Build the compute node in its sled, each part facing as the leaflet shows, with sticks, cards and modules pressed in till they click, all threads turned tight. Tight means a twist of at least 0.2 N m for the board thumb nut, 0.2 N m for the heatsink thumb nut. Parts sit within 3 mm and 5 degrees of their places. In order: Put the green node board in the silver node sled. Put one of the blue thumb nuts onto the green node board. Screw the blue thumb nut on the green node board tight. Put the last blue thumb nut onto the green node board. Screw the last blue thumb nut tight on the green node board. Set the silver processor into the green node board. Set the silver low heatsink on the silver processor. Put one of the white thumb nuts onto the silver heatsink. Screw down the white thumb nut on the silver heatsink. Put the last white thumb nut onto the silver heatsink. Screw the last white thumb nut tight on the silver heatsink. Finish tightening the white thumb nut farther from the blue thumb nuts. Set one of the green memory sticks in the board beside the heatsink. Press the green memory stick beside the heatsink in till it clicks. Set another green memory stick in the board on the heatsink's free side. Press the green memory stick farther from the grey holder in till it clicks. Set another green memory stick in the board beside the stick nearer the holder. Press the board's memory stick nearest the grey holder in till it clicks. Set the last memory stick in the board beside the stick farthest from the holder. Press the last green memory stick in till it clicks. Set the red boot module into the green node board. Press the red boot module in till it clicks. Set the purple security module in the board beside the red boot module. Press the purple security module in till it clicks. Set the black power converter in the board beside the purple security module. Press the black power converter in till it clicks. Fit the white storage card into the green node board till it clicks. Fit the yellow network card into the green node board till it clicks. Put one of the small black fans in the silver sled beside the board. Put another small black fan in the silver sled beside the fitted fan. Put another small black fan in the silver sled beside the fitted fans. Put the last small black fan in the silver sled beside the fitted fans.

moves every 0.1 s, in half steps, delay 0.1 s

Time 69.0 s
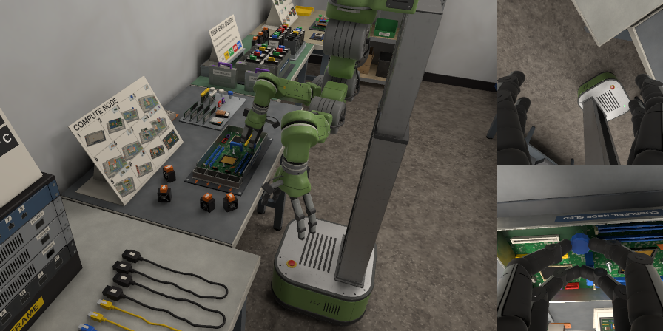C535 R508697580481598510454501411018t517484646i518517646m482504642r482495642e582655615 L531667444500600500442500581126t518574647i518426647m482426647r482574647e561629510

hold
hold
R503498505500524500500
R505498507498544500500
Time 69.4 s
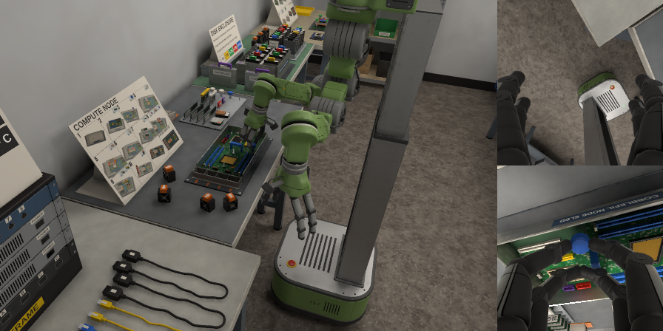C535 R509697580482598512444500417018t517484646i518517646m482504642r482495642e581655615 L531667444500600500442500581126t518574647i518426647m482426647r482574647e561629511

R503498505498534500500t502536477i499451464
hold
Ri499451464
Ri499451464
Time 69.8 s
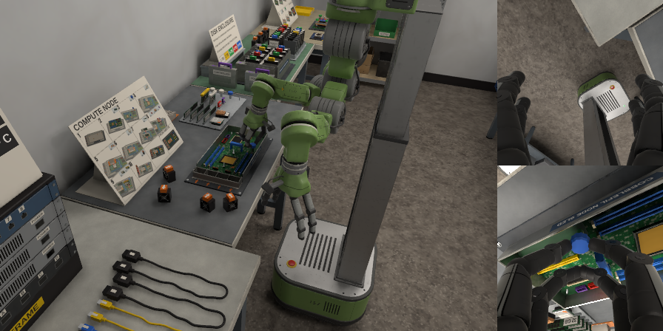C535 R509697581485598515430500428018t517484646i518517646m482504642r482495642e580655614 L531667444500600500442500582126t518574647i518426647m482426647r482574647e561629511

R504498503500508500500i498451464
R505498505500526500500i498451464
R505498505500542500500i498451464
R505498505500534500500i498451464
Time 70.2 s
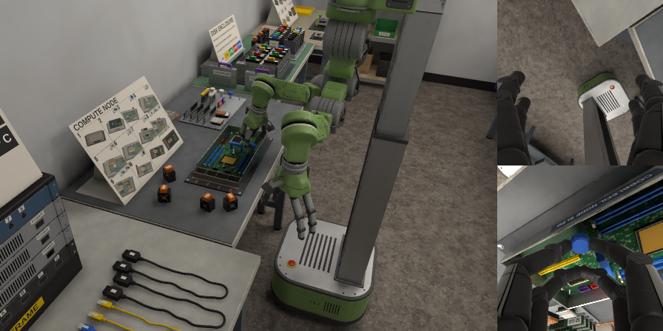C535 R509697581486598516425500434018t517484646i518517646m482504642r482495642e580655614 L531667444500600500442500581126t518574647i518426647m482426647r482574647e561629511

Ri498451464
Ri498451464
Ri498451464
Rt501529484i498460476m500471479r500529480
Rt501510496i499484495m500489495r500511495
Rt500499500i500500501m500500501r500500501
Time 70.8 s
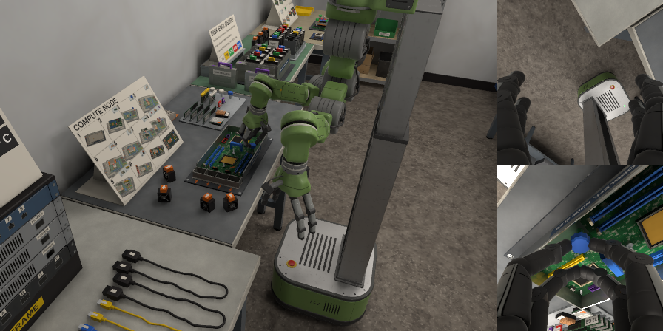C535 R510697581488598518417500445018t517483646i518518646m482505642r482495642e579654613 L531667444500600500442500581126t518574647i518426647m482426647r482574647e561629511

Rt501499500i500501500m500501500r500499500
Rt501499499i500501499m500501499r500499499
Rt500498499i500501499m500501499r500499499
Rt500495500i500504500m500507501r500493501
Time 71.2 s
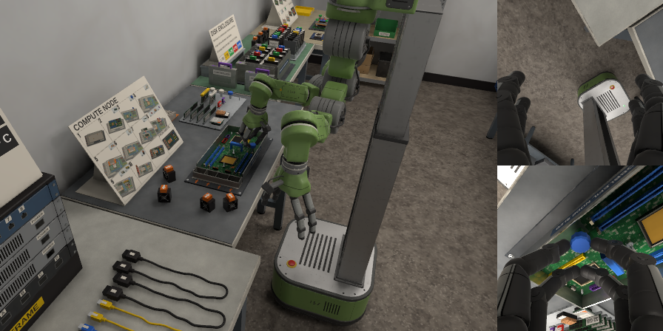C535 R510697582488598518416500445024t517481646i518521646m482507643r482493642e579654613 L531667444500600500442500582126t518574647i518426647m482426647r482574647e561629511

R502498500t500494500i500505500m500512502r500488502
Rt501497501m500513503r500487503
Ri500501501m500510503r500490503
Rm500506502r500494502
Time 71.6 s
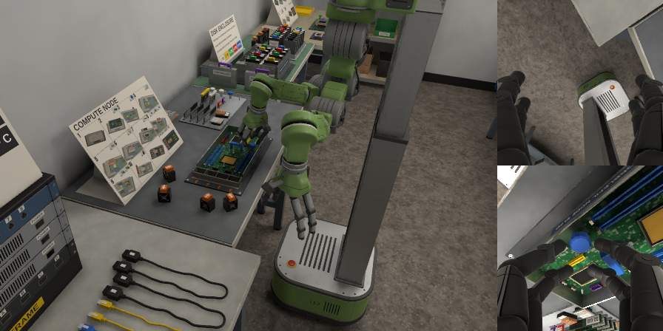C535 R510697582488598518416500446033t518476646i518525646m482520646r482480645e579654613 L531667444500600500442500582126t518574647i518426647m482426647r482574647e561629511

Ri500498500
Rm500502500
Rr500499500
Rm500501500
R502496500
R504482503
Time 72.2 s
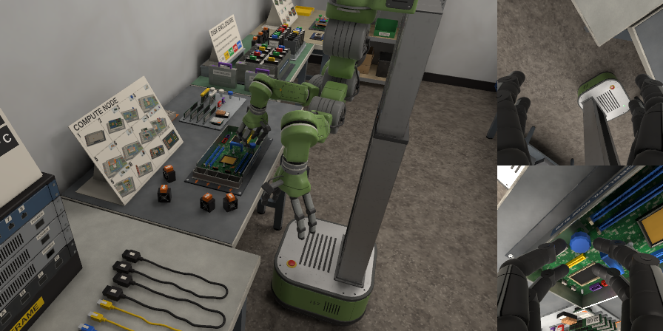C535 R510697582488598518416500446031t518476647i518523646m482523646r482477646e579654613 L531667444500600500442500581126t518574647i518426647m482426647r482574647e561629511

R503466507t500499500i500501500m500501500r500498500
R498454532500496498500
R492450562499490496500
R488468589497486495500m500501500
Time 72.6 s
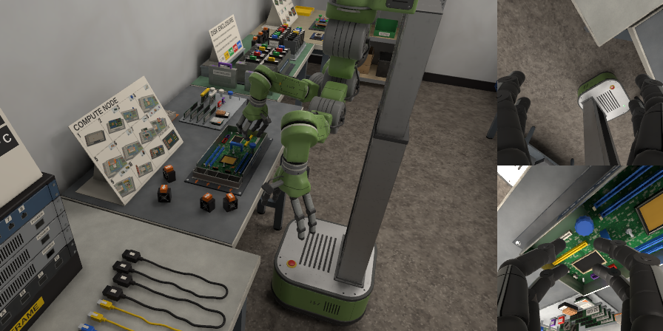C535 R509689586489598517417501444032t518476647i518524646m482524646r482476646e578653614 L531667444500600500442500581126t518574647i518426647m482426647r482574647e561629511

R485488605497484495500
R484498609499484494500
R484500609499484494500
R484500609497484495500
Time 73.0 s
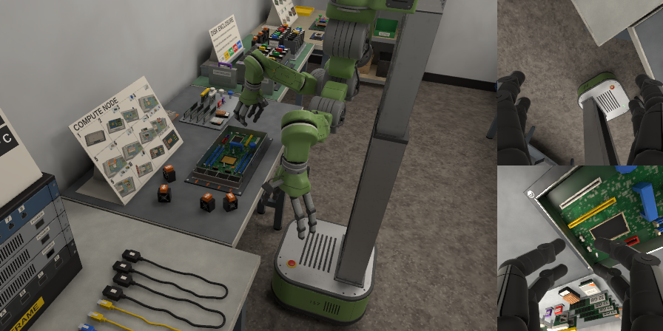C535 R505686608491599514425502434033t518476647i518524646m482524646r482475646e579652622 L531667444500600500442500581126t518574647i518426647m482426647r482574647e561629510

R484500607497484495500
R484498607499484496500
R484498609499482496500
R484498609499482496500
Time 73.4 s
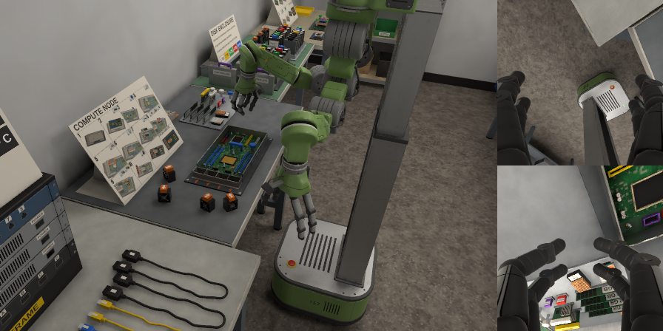C535 R501687632494599510434503425033t518476647i518524646m482524646r482475646e578651629 L531667444500600500442500581126t518574647i518426647m482426647r482574647e561629510

R484500609499484496500
R484498607496484497500
R486498607496484497500
R486498607497484495500
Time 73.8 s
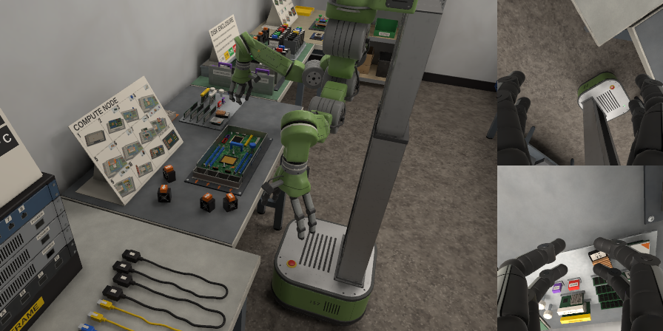C535 R497687655496600506444503417033t518476647i518524646m482524646r482475646e573649637 L531667444500600500442500582126t518574647i518426647m482426647r482574647e561629510

R484498609497482495500
R484498609498482498500
R484500607498484500500
R485502605496484499500
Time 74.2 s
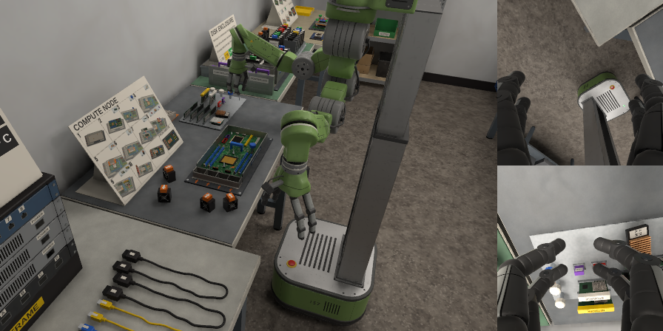C535 R493687682499600502457502410033t518476647i518524646m482524646r482475646e562642650 L531667444500600500442500582126t518574647i518426647m482426647r482574647e561629510

R486504597496484497500
R492512568
R497520536500496500500
R500516512
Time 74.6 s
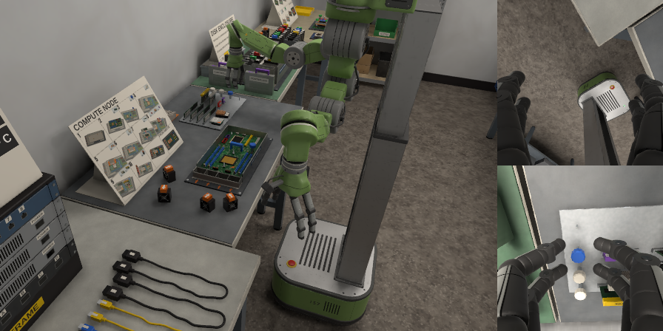C535 R491689697501600500464500407033t518476647i518524646m482524646r482475646e557637658 L531667444500600500442500582126t518574647i518426647m482426647r482574647e561629510

R500504500502498502500
Re500488498
hold
hold
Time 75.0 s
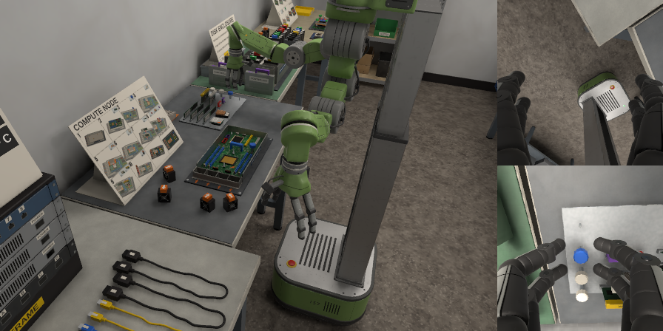C535 R490690697500600500465500406033t518476647i518524646m482524646r482475646e557637659 L531667444500600500442500581126t518574647i518426647m482426647r482574647e561629510

R500510502
R500522502
R500532500
R498536500
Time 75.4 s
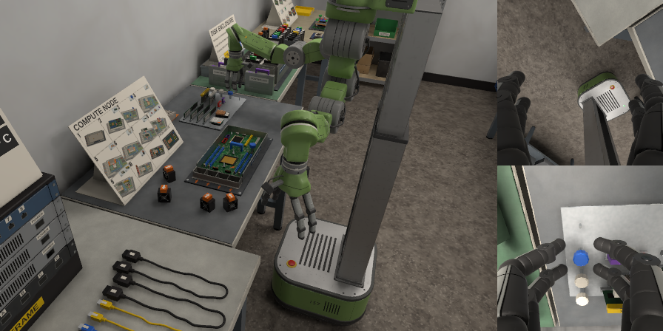C535 R490695698500600500465500406033t518476647i518524646m482524646r482475646e557638659 L531667444500600500442500582126t518574647i518426647m482426647r482574647e561629510

R498530500
R502520500
R504510501
hold
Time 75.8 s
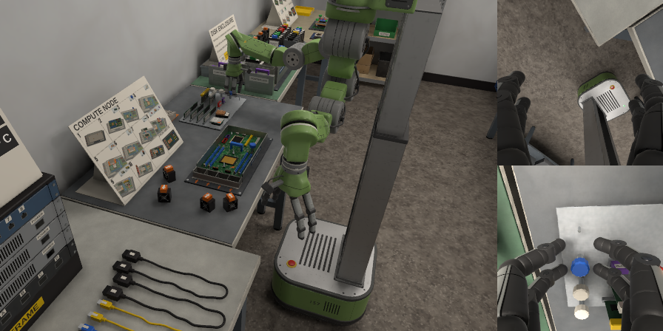C535 R490700698500600500465500406033t518476647i518524646m482524646r482475646e557639659 L531667444500600500442500582126t518574647i518426647m482426647r482574647e561629510

hold
Rt500503500i500498500m500498500r500502500
Rt500505500i500495500m500495500r500504500
Rt500505500r500504500
Rt500504500i500495500m500495500r500504500
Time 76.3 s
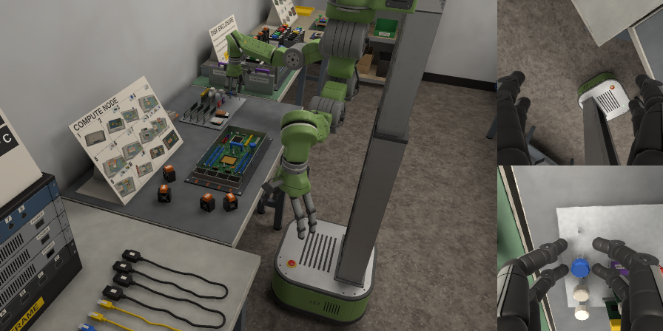C535 R490700698500600500465500406027t518479647i518522646m482522646r482477646e557639659 L531667444500600500442500581126t518574647i518426647m482426647r482574647e561629510

Rt500501500i500499500m500499500r500501500
Rt500509497i500488496m500487496r500513496
R502496500t500517492i500476489m500475489r500525489
R502486500t500521490i500470485m500468484r500532485
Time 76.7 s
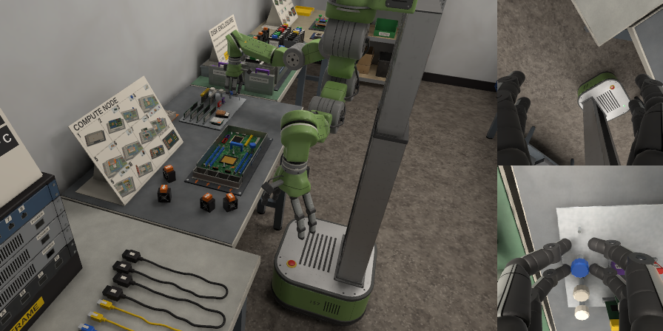C535 R490700698500600500465500406013t518485645i518514645m482518646r482481646e557639659 L531667444500600500442500582126t518574647i518426647m482426647r482574647e561629510

R502474500t500493503i500509504m500500501r500501501
R502468500i500514506
R502470500
R502480500
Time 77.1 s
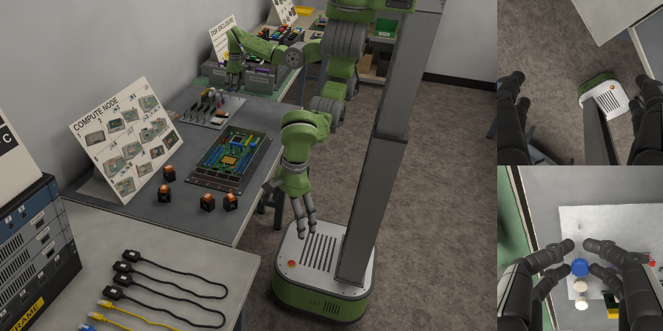C535 R489695697500600500465500406014t518484646i518514645m482519647r482480647e557638659 L531667444500600500442500582126t518574647i518426647m482426647r482574647e561629510

R502492500r500503500
Rm500498499
Rr500504499
Rm500497499
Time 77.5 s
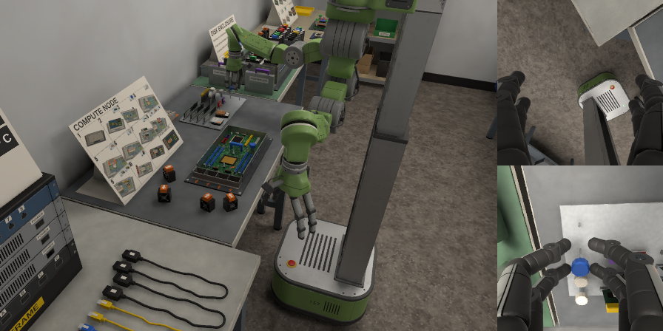C535 R489693698500600500465500406019t518482647i518518646m482520647r482480648e556637659 L531667444500600500442500581126t518574647i518426647m482426647r482574647e561629510

R502496500r500504499
R504482501m500496499r500504499
R503466496500498500500
R503448476500482500500r500504498
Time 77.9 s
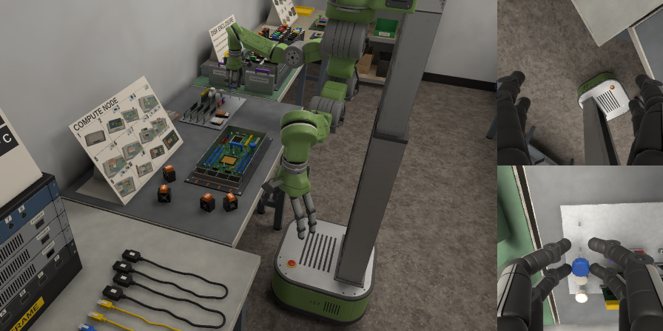C535 R490691698500600500465500406019t518482647i518518646m482520647r482481647e556637659 L531667444500600500442500582126t518574647i518426647m482426647r482574647e561629510

R503442447500462500500m500495498r500505498
R502462421500442500500
R502486402500428500500
R501498396500422498500m500494498
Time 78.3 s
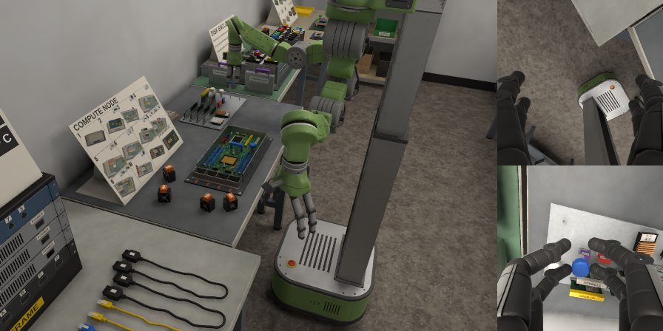C535 R490681684499600501498501400019t518482647i518518646m482520647r482481647e558635654 L531667444500600500442500581126t518574647i518426647m482426647r482574647e561629510

R501500394500420498500
R501500396498420500500r500505498
R501500396498422500500
R503500396498422500500m500494498r500506498
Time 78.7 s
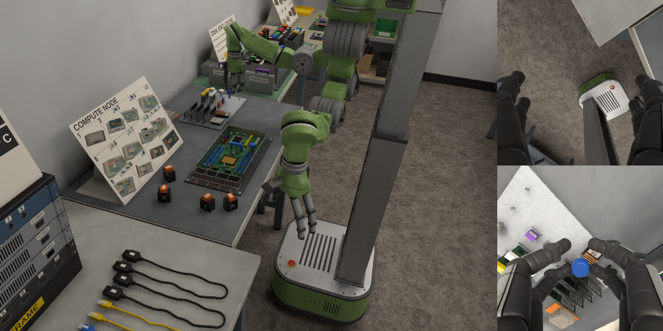C535 R489681658499600501561501421019t518482647i518518646m482519647r482481647e563637641 L531667444500600500442500581126t518574647i518426647m482426647r482574647e561629510

R503500396498422500500m500493498
R501498396500422502500
R501498396500422502500
R502500398500422500500
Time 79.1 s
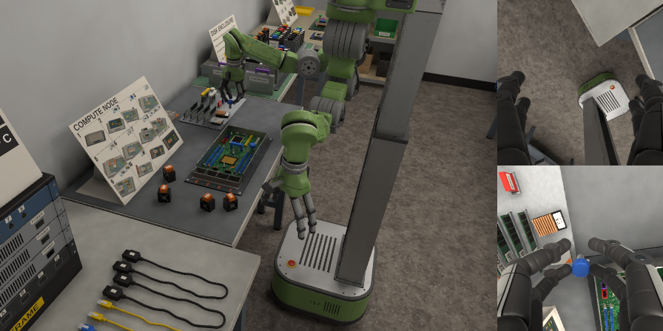C535 R489681638499600501592502462019t518482647i518518646m482519646r482481647e565637634 L531667444500600500442500582126t518574647i518426647m482426647r482574647e561629510

R502504402500426500500m500492498r500507498
R502522419498438502500
R502542439498454502500
R502546468498476502500
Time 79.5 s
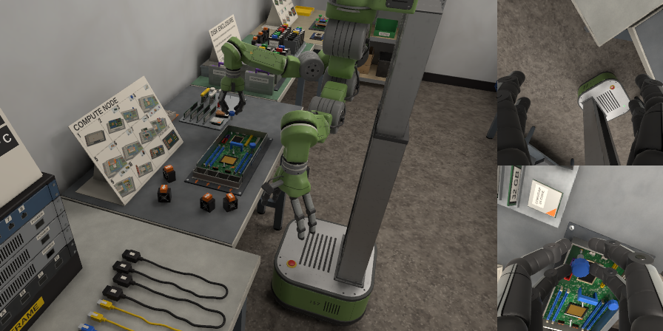C535 R489687617499600500599501515020t518482647i518518646m482519647r482481647e566637626 L531667444500600500442500582126t518574647i518426647m482426647r482574647e561629510

R502538492498492502500
R502520502m500492498r500508498
hold
hold
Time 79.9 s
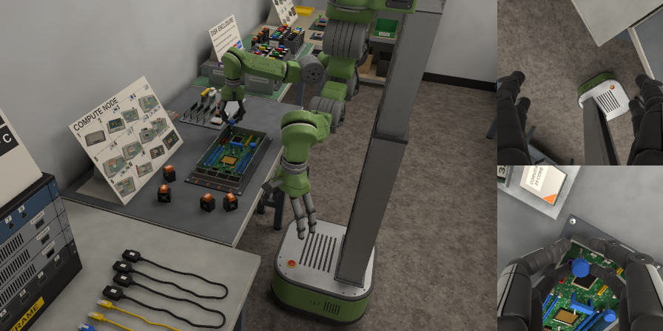C535 R489692616498600499598502519020t518482647i518518646m482519647r482481647e566640626 L531667444500600500442500582126t518574647i518426647m482426647r482574647e561629510

Rm500491498
R502500500
R502506500500500498500r500509498
R502512500501500496500
R502516500
